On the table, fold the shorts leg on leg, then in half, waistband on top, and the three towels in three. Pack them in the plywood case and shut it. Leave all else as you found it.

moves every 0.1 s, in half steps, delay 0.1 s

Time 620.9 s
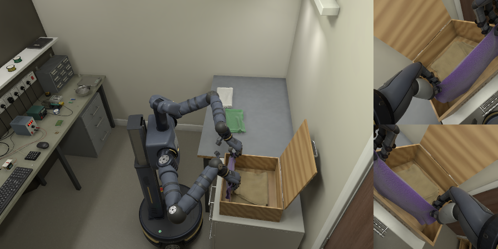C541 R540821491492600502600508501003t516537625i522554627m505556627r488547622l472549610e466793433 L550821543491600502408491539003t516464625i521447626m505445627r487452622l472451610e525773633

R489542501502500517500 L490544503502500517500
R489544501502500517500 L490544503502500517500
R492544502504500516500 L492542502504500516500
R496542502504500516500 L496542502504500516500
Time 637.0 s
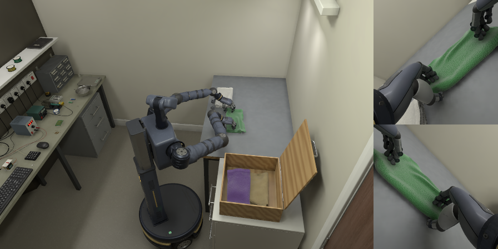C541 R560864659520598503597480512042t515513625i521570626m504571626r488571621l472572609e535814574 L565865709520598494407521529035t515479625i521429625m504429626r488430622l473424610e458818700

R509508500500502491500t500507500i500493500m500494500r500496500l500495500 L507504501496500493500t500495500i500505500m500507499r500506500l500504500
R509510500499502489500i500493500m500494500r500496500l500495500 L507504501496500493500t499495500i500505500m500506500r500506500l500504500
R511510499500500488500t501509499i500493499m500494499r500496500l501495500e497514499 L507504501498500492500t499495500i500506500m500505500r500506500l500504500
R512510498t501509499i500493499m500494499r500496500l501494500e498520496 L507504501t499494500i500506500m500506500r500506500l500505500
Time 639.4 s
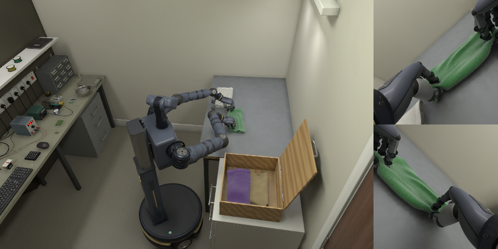C541 R564861659527596503595473512004t518531624i521548625m509551626r487548622l472548609e535815574 L569861708526596492408527529006t517468625i522447626m505447627r487452622l472451609e459819700

R515450494494494506500 L512450493507500505500
R523450492493494508500 L519450489507500505500e524460498
R527452490493494508500 L521450489507502508500i497525488m500517492
R524452489495494507500 L519450489507500508500
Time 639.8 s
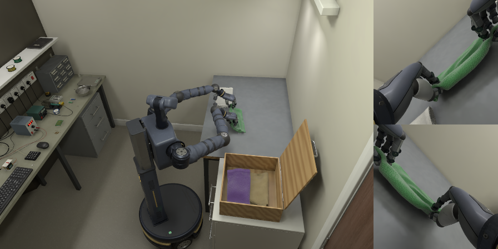C541 R568851658522598500596478517004t518531624i521548625m509551626r487548622l472548609e537809572 L572851707522597497407522531006t517469625i521448626m505448627r487452622l472451609e463811700

R520452487497494506500 L517452489504500507500t504456478i497525488
R519450485499496507500e516462482 L512452489502498508500t504455478i497526487m502516491
R516452484499496507500e516450482 L511450487502498508500
R516452484499496507500e514454479 L508450486501498506500
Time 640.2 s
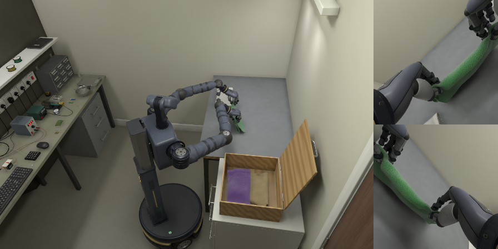C541 R572840655517599499596484521003t518531624i521548625m509551626r487547622l472548609e540801569 L575840704517599499406516530005t517469626i521448626m502449627r487452621l472451609e468805698

R514452483499494507500 L508452485501498506500
R514450483499494507500 L508452485502496508500t504455477
R512460484501496506500 L506458485
R508470486500498504500 L502466487500498504500
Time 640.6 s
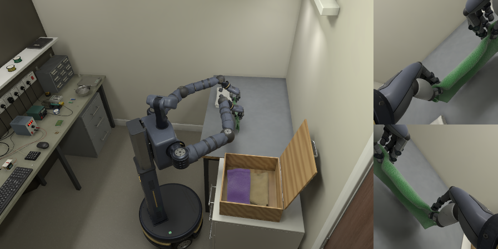C541 R575831652512599499596488525003t518531624i521548625m508550626r488547622l472548609e542796566 L576831701513599500405512528005t517469626i521448626m502449627r487453621l472451609e471800696

R504482491499498503500 L499482494
R501492497 L500494500
hold
hold
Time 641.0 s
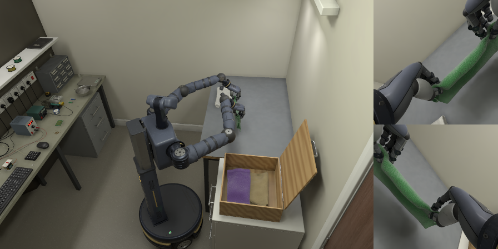C541 R575828651511599500596490526003t518531624i521548625m508550626r488547622l472548609e543794564 L576828700511599500405511528005t517469626i521448626m502449627r487453621l472451609e472797695

hold
hold
hold
L500500500
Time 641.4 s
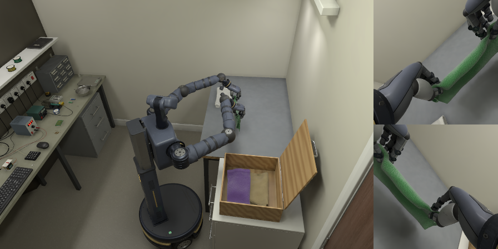C541 R575828651511599500596490526003t518531624i521548625m508550626r488547622l472548609e543794564 L576828700511599500405511528005t517469626i521448626m502449627r487453621l472451609e472797695

hold
hold
hold
hold
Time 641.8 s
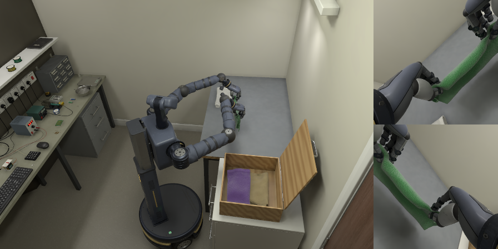C541 R575828651511599500596490526003t518531624i521548625m508550626r488547622l472548609e543794564 L576828700511599500405511528005t517469626i521448626m502449627r487453621l472451609e473797695

hold
hold
hold
hold
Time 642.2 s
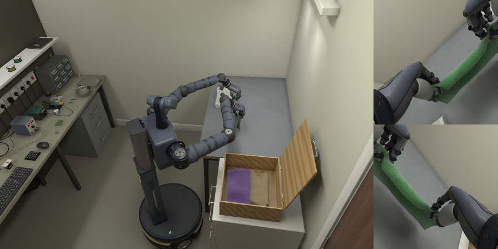C541 R575828651511599500596490526003t518531624i521548625m508550626r488547622l472548609e543794564 L576828700511599500405511528005t517469626i521448626m502449627r487453621l472451609e473797695

hold
hold
hold
hold
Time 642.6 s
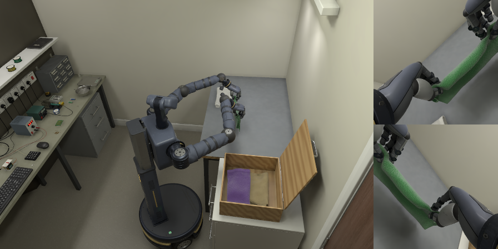C541 R575828651511599500596490526003t518531624i521548625m508550626r488547622l472548609e543794564 L576828700511599500405511528005t517469626i521448626m502449627r487453621l472451609e473797695

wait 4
R505486488500498500500 L501488490500498500500
R511472474 L503472476500496500500
R518458458502496499500 L506456460502494499500
R521448447501492497500 L508448448502492499500
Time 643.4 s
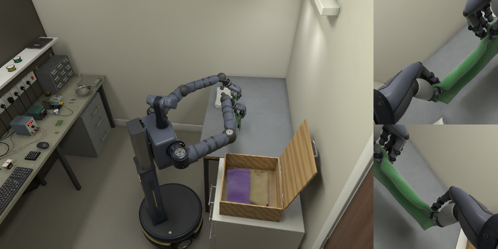C541 R578823646511599500596489527003t518531624i521548625m508550626r488547622l472548609e545792559 L577823695512599500404511525005t516469626i521448626m502449627r487453621l472451609e472795695

R525446441499492498500 L509448441499492498500e504468495
R524450439499492498500 L509450441499492498500
R522458440499492498500e515478435 L509456441501492497500
R523464437501492497500 L508464439501492497500
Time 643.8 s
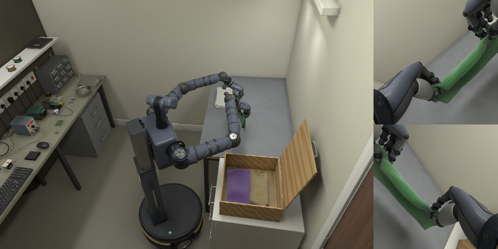C541 R582814635513599501594487532003t518531624i521549625m508550626r488547622l472548609e548789550 L579813684513599501403513520005t516469626i521448626m502449627r487453621l472451609e473790694

R524470435499492498500 L509470436501490497500
R524476435499492498500 L509476433500490500500
R524478435500492500500 L509480433500492500500e517478482
R523482433500492500500 L508480432500492500500e516474480
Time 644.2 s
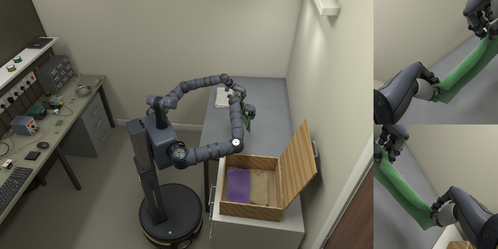C541 R587808622515599502591486538003t519531624i521549625m508550626r488547622l472548609e551787535 L581807670514599502402514513005t516469626i521448626m502449627r487453621l472451609e476786691

R524482430499492498500 L507480430501492497500
R523482429501492497500 L506482428501492497500
R522484427502492499500 L507484425500492500500
R523486426500492500500 L509486425500490500500
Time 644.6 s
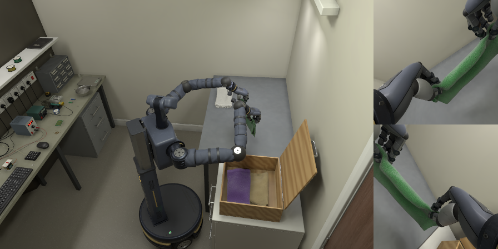C541 R593804607516599504589484543003t519531624i521549625m508550626r488547622l472548609e551788521 L583803655516599503401515508005t515468626i521448626m502449627r487452621l472451609e480781687

R522488424499492498500 L508488423502490499500
R522490424499492498500e485502431 L507490421501492497500e526476461
R521492422500490500500 L506492419499492498500
R521492422500492500500 L507492421500492500500
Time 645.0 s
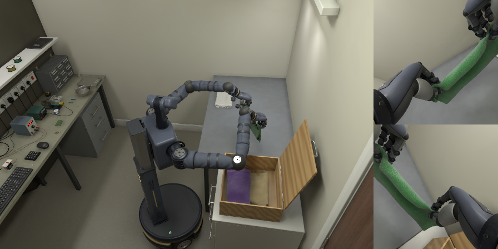C541 R598801590516599504586484549003t519531624i521549625m508550626r488547622l472548609e549789506 L585801638517599504401517501005t515468625i521448626m502449627r487452621l472451609e486777679

R517496436499494498500 L506498435500494500500
R514500454499494498500 L504498452502494499500
R506500478 L501500477
R501498493
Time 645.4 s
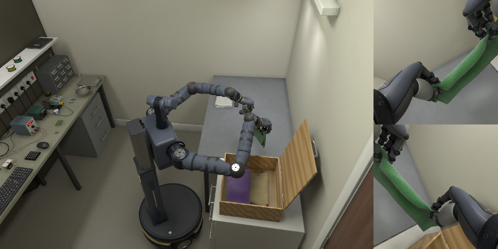C541 R601801578517598505583483553003t519532624i521549625m508550626r488547622l472548609e546791495 L587800625517598506402517496005t515468625i521448626m502448627r487452622l472451609e491774670

hold
hold
hold
B500500494
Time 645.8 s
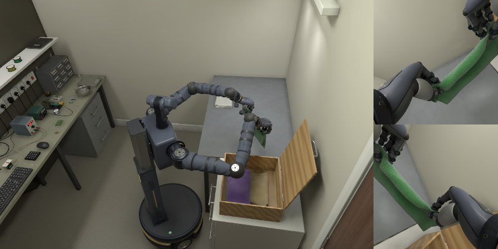C541 R601801578517598505583483553003t519532624i521549625m508550626r488547622l472548609e546791494 L587801625517598506402517496005t515468625i521448626m502448627r487452622l472451609e491774669

B500500481
L499498498 B500500464
R501500493 L502498495500500500500 B500500450
R501500490 L501498493 B500500439
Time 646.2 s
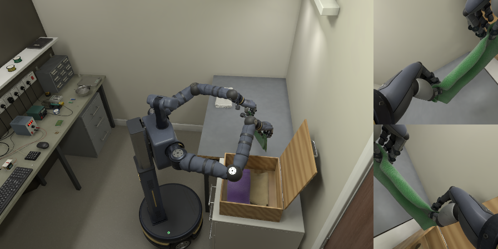C541 R601801562517598503588483545003t519531624i521549625m508550626r488547622l472548609e538791484 L591800610517598504402517506005t515468625i521448626m502449627r487452622l472451609e500774663

B500500432
B500500429
R497498499500502500500 B500500431
B500500436
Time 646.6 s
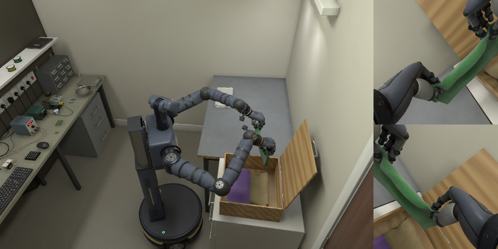C541 R597801530517598501594483528003t519531624i521549625m509550626r488547622l472548609e523791468 L596800580518598500404517523005t516468626i521448626m502449627r487452622l472451609e514774651

R500498500500500500500 B500500444
R501500502 B500500456
R500500504 B500500471
L501500506 B500500487
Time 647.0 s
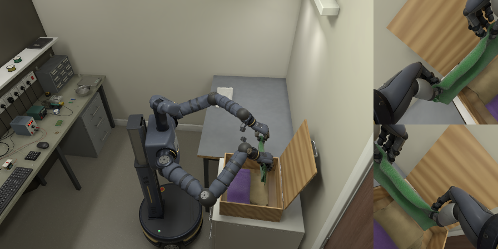C541 R589801505517598498598483513003t518532624i521549625m509550626r488547622l472548609e504791454 L595800553518598498409517538005t517468626i521447626m502449627r487452621l472451609e527774636

R501498506 L502500508
hold
R501500502
R499500498
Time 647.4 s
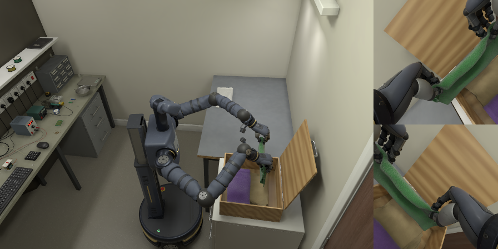C541 R588801504517598498598483512003t518532624i521549625m509550626r488547622l472548609e502791452 L595801553517598498409517539005t517468626i521447626m502449627r487453621l472451609e528774634

hold
hold
hold
R499500485499502498500 L500500484499502498500
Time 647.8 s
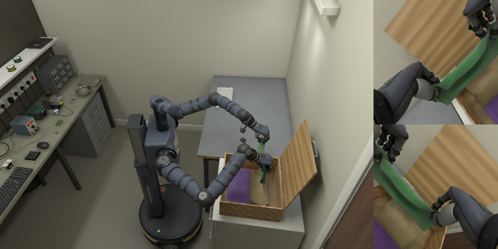C541 R588801504517598498598483512003t518532624i521549625m509550626r488547622l472548609e502791452 L595800552518598498409517539005t517468626i521447626m502449627r487453621l472451609e528774634

R498502467 L503502464
R496506447500504496500 L505504447500504496500
R498508437499504494500 L507508437499506494500
R503510444498504492500 L511512441498506492500
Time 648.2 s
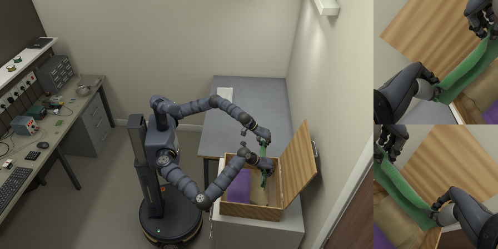C541 R588802496520598497598481510003t518532624i521549625m509551626r488547622l472548609e499792449 L596801544520598496411519541005t517468626i521447626m502449627r487453621l472451609e529775628

R509514454498504492500 L515516453498506492500
R514524467498504492500 L519526467500504491500
R518532474497502490500 L521534475499502489500
R519546481498500488500 L520546478496500489500e503522489
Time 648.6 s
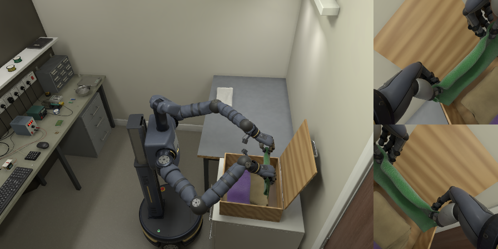C541 R591806486525597495597475507003t518532624i521549625m509551626r488547622l472548609e493795445 L600806534525597495414525544005t518468625i521447626m502449627r487453621l472451609e529778619

R517554482498500488500 L518554483496500489500
R514552488497500490500 L514550488499500489500
R510540493499500494500 L508540493499500494500
R504522495 L503522496498500496500
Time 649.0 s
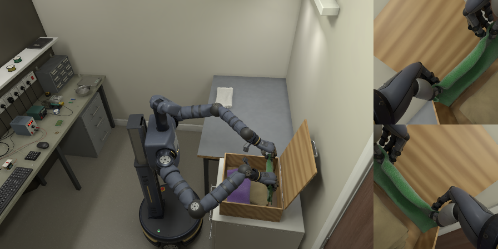C541 R595816483533594493594468508003t518532624i521549625m509551626r488547622l472548609e490801443 L604816531533594494416532543005t518467625i521446627m502449628r487453621l472451609e530784617

hold
hold
hold
hold
hold
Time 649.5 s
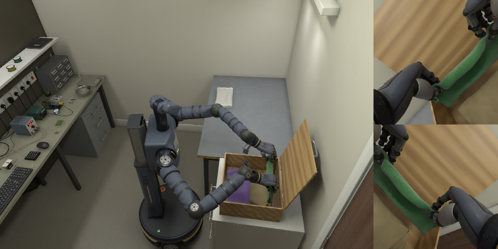C541 R595818482533594494594467508003t518532624i521549625m509551626r488547622l472548609e489802443 L604818530533594493416533543005t518467625i521446627m502449628r487453621l472451609e531785617

R499498503 L501498502
R499498503499502498500
L501498502
hold
hold
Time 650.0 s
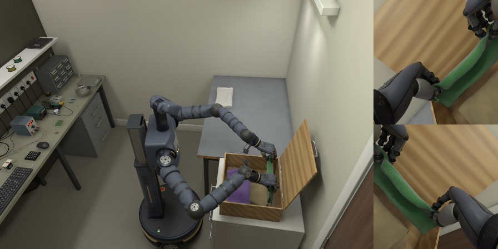C541 R595818483534594493594467507003t518532624i521549625m509551626r488547622l472548609e489802443 L605818531533594493416533543005t518467625i521446627m502449628r487453621l472451609e531785617

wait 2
R503506501499500498500 L503506501501500497500
R508516498498500496500e500500500 L506516499500500496500
R511526496499500494500 L510528497499500494500
R511532496498500492500 L512534498498500492500
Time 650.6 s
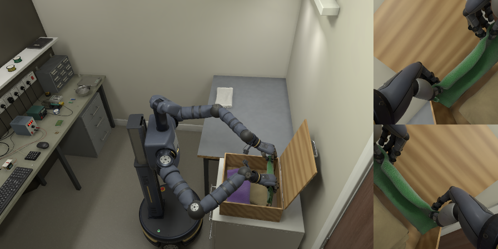C541 R596820483535593493594466507003t518532624i521549625m509551626r488547622l472548609e489802443 L605819531535593493416534543005t518467625i521446627m502449628r487453621l472451609e531786616

R509538500498500492500 L511538499497500490500
R509536500499500489500 L509538500497500490500
R504536500499500489500 L504538500499500489500e502520504
R500538500498500492500 L502536499500500491500t503457478e501516502
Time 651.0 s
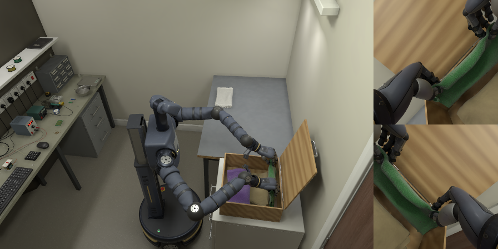C541 R599828482542591492591459508003t518532624i521550625m509551626r488547622l472548609e488806442 L608828530541591491419541542004t518467625i521446627m502448628r487453621l472451609e531793617

R497538499499500494500 L498536501499500494500
R497536499 L496536502
R496528500 L495530503
R494520501 L496520502
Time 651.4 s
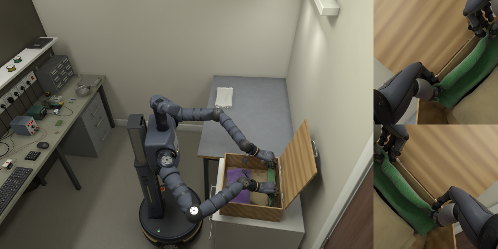C541 R598836482545589491589456508003t518533624i521550626m509551627r488547622l472548609e486810442 L608836530545589491421544542004t518466625i521446627m502448628r487453621l472451609e532797618

R496510502 L496510502
hold
hold
hold
